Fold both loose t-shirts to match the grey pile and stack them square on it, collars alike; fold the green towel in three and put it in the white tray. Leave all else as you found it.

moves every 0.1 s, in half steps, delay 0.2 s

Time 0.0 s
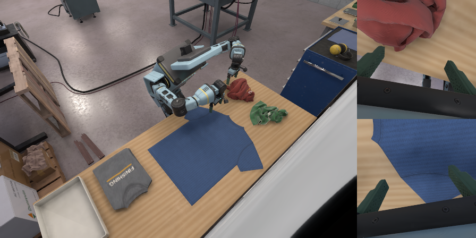C553 R568769477500600500430500429110e499725444 L611767551500600500430500429110e623725627

hold
R489490486500508500500
R470476464497522499500
R457466447497532499500
R453464444497534499500
R453464444498534501500
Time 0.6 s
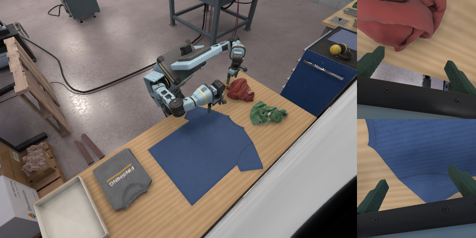C553 R564766472501600499423500437110e496724442 L611767551500600500430500429110e623725627

R456464445498534501500
R456464445497534499500e447478487
R454464446496532500500e444464493
R454462446496532500500e443464496
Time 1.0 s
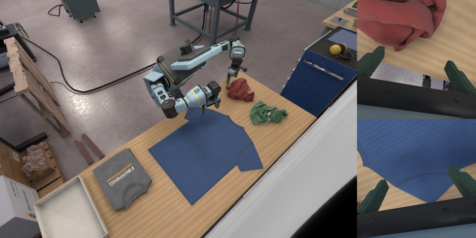C553 R553758460500600497409499459110e484721438 L611767551500600500430500429110e623725627

R456464445498534501500e450476496
R456464445498534501500e455484496
R456464445497534499500e456486497
R454464446496532500500
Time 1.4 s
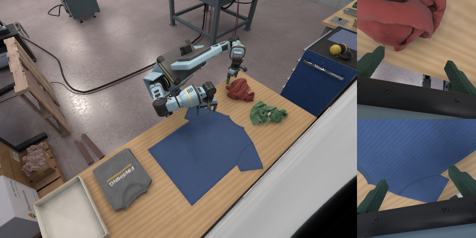C553 R543750449499600495402498483110e472714436 L611767551500600500430500429110e623725627

R454464446496532500500
R455464443497534499500
R455464443498534501500
R454464446498534501500
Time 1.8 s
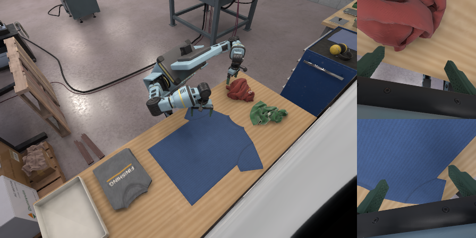C553 R533742437498600493400499507110e463712436 L611767551500600500430500429110e623725627

R455464448496534500500
R454464446496534500500e473486505
R456464445497532499500e473478510
R454464446497532499500e471472514
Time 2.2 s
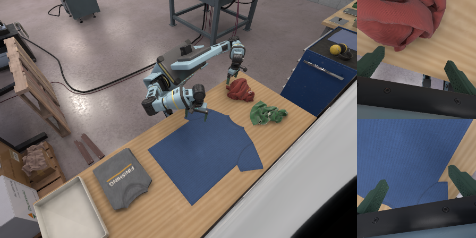C553 R523734425496600492405499532110e456711436 L611767551500600500430500429110e623725627

R454464446496534500500e475470516
R465472460497526499500e484476512
R485486481e493486507
R498498497498502501500
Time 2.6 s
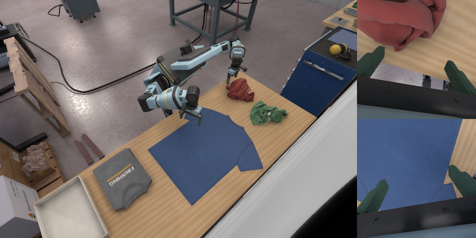C553 R513727414495599492416500555110e451706439 L611767551500600500430500429110e623725627

hold
hold
hold
hold
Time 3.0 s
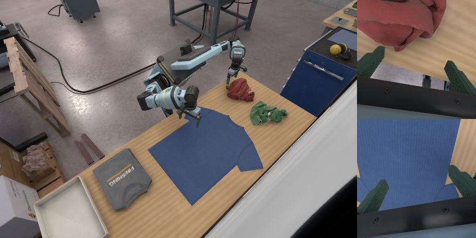C553 R512726413494599491418500557110e450704440 L611767551500600500430500429110e623725627

B500498499
B500494499
B500489498
B499485497
B499481495
B499477495
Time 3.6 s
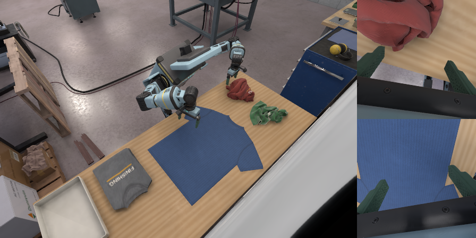C553 R511726412494599491418500557110e448704438 L610767550500600500429500429110e622725625

B499474494
B499471493
B499468492
B499466492
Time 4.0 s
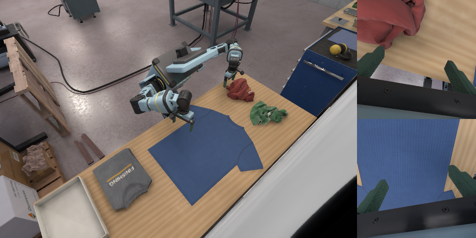C553 R501726405494599491419500558110e439704432 L602767541500600500428500430110e616725616

B499465492
B499463492
B499462492
B499461491
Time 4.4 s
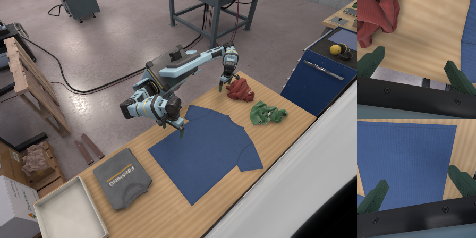C553 R486726394494599491420500560110e425704423 L591767528500600500427500432110e606725603

B498462491
B498462491
B499463492
B499464492
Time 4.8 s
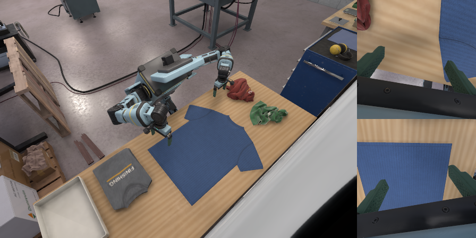C553 R470726383494599492422500562110e409704414 L578767514500600500425500434110e595725589

B499467492
B499469493
B499472494
B499475494
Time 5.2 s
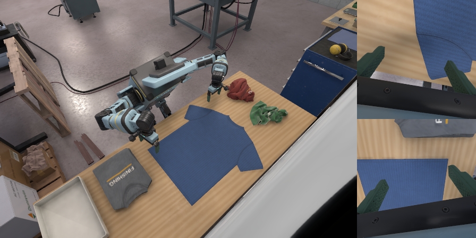C553 R454726373493599492423500564110e394704405 L565767501500600500423500436110e584725576

B499478495
B499482496
B500486497
B500490497
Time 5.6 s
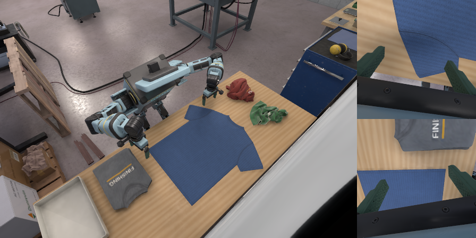C553 R442726366493599492424500565110e383704399 L556767492500600500422500437110e576725566

B500495498
hold
hold
hold
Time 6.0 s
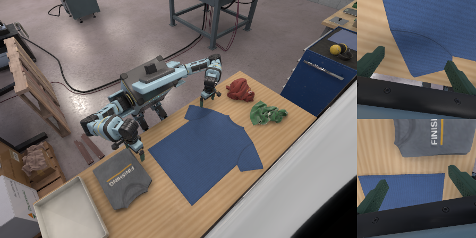C553 R437726363493599492425500566110e378704397 L552767488500600500422500438110e573725562

hold
hold
hold
hold
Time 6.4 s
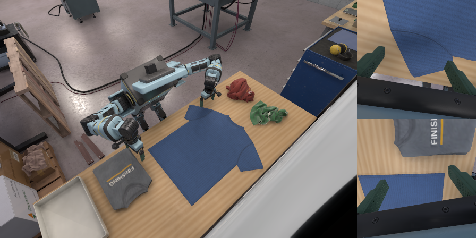C553 R438726363493599492425500566110e378704397 L552767489500600500422500438110e573725562

hold
R500502500 L500502500
Re497494499 Le499492503
R500502500e493488500 Le499486503
Re492484498 Le499482503
Re492482498 Le499480503
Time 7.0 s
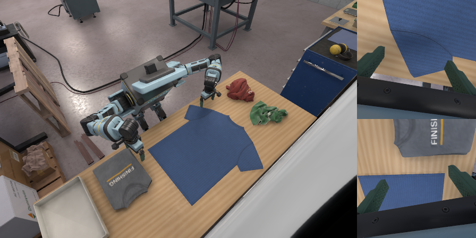C553 R437726363493599492425500566110e378703397 L552767489500600500422500438110e573725562

Re490478499 L500502500e499476503
Re490478499 Le499474503
Re490478499 L500502500e499474503
Re492478498 Le498474501
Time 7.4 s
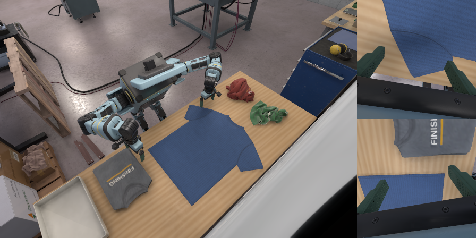C553 R437726363493599492425500566110e376699397 L552767489500600500422500438110e572720563

Re491474501 Le498470501
Re491474501 Le498472501
Re493474500 Le498472501
Re494474502 L500498500e498472501
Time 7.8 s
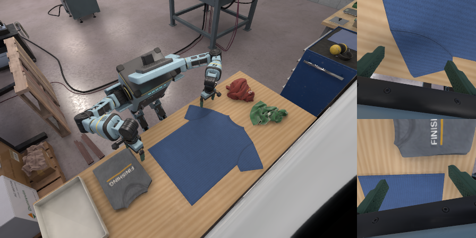C553 R437726363493599492425500566110e374694397 L552767489500600500422500438110e572714564

R500500500e497478502 Le498476501
R500498500e497486502 Le498484501
Re498490501 L500496500e498490501
hold
